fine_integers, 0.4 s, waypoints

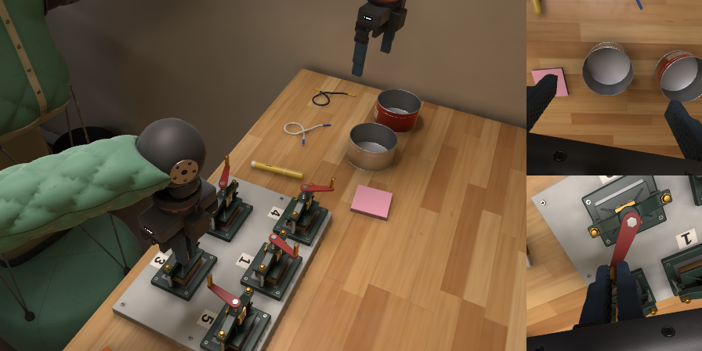R 764 -68 137, -1 0 -100, 0 100 0, 7. L 773 478 246, 0 0 -100, 0 100 0, 110. Camera 1135 -362 744, -44 58 -69, 79 62 2
76400,-6844,13693,-29,-31365,-5,726,77297,47838,24560,-5,-31388,-61,11000

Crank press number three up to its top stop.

74784,-55,13870,-5,-31421,-26,10,77291,47743,24619,-1,-31406,-51,11000
